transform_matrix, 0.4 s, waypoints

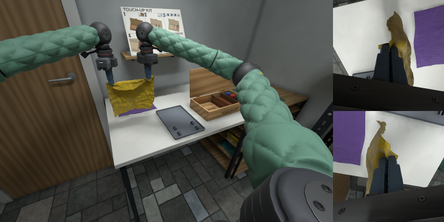R 789 -391 282, 0 0 -100, -97 -25 0, 2. L 824 -200 280, 0 0 -100, 82 -58 0, 2. Base. Head -35 32. Camera 138 -56 523, 69 -48 -54, -57 -82 0
right matrix: 0.252 -0.968 0.002 0.789 -0.968 -0.252 0.004 -0.391 -0.003 -0.003 -1.000 0.282; gripper: 0.002
left matrix: 0.575 0.818 -0.001 0.824 0.818 -0.575 0.003 -0.200 0.002 -0.002 -1.000 0.280; gripper: 0.002
base: 0.000 0.000 0.000
head: -0.611 0.560

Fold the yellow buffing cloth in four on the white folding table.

right matrix: 0.244 -0.970 -0.001 0.789 -0.970 -0.244 0.009 -0.392 -0.009 -0.001 -1.000 0.281; gripper: 0.000
left matrix: 0.574 0.819 0.001 0.824 0.819 -0.574 0.005 -0.200 0.004 -0.002 -1.000 0.279; gripper: 0.000
head: -0.609 0.560
